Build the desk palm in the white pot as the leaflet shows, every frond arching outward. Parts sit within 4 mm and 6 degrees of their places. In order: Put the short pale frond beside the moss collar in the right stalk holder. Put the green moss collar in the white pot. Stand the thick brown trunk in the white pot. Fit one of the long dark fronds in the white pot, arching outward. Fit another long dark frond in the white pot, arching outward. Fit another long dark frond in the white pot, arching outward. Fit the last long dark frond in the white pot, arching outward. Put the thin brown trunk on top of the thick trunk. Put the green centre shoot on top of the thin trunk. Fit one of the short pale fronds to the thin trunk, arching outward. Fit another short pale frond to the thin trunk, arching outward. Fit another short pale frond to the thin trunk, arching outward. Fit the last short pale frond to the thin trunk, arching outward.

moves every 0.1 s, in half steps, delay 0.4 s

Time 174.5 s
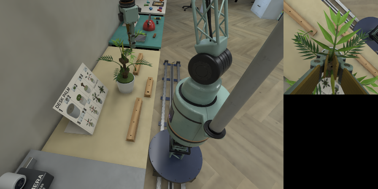C547 R481622480508600504547500412011e526444427

R500520500
hold
R500500500
hold
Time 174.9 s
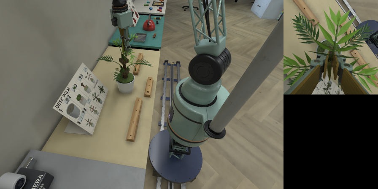C547 R472626473508600504559498419011e518446426

hold
R500502500502500501500
R502504501503498500500
R502508501503498500500
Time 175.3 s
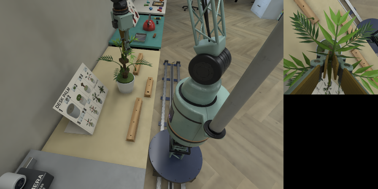C547 R472629473507600503559499419011e518447428

R500510500
R500510500
R500510500
R500510500
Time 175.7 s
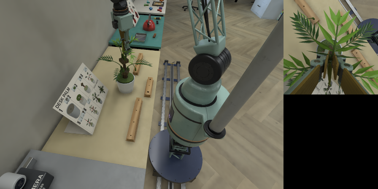C547 R472629473506600504559499419011e517447428

R500512500
R500510500
R500510500
R500510500
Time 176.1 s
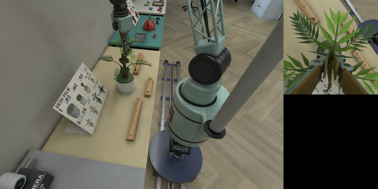C547 R472631473507600505559500419011e516448429

R500512500
R500512500
R500510500
R500506500
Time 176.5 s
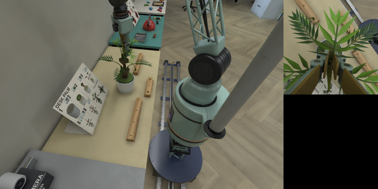C547 R472633473507600505559500419011e514449430

R500500500
hold
hold
hold
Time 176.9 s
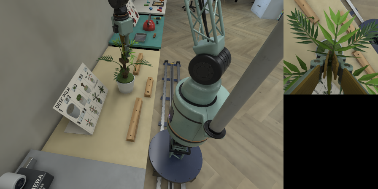C547 R472635473507600505559500419011e513450431

hold
hold
R500500500500500500514
R500500500500500500507
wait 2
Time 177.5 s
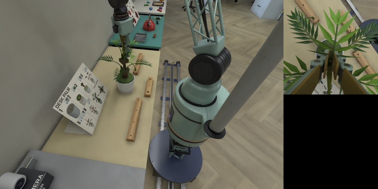C547 R472635473507600505559500419011e513450431

hold
hold
R500498500
R500490500
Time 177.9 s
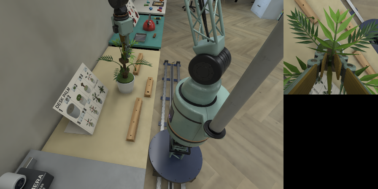C547 R472635473507600505559500419019e513450431

R498478499
R498464499
R497454498
R497446498
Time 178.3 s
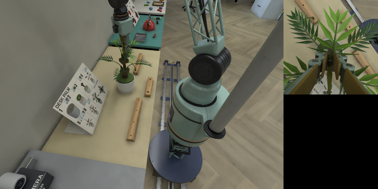C547 R472635473507600505559500419018e513450431

R497448498
R496462499
R498478499
hold
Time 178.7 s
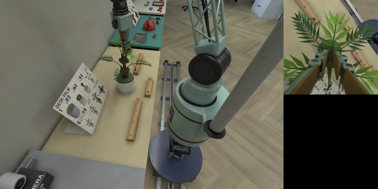C547 R472627473506600505559500419018e518446427

hold
hold
hold
hold
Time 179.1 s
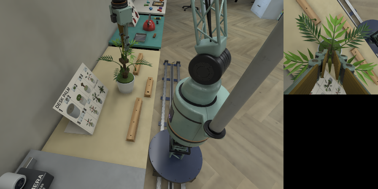C547 R471620473506600505559500419018e523443422

R500486503500506503500
R502470507500512507500
R506458512500518510500
R507458518500522510500
R509456522499528512500
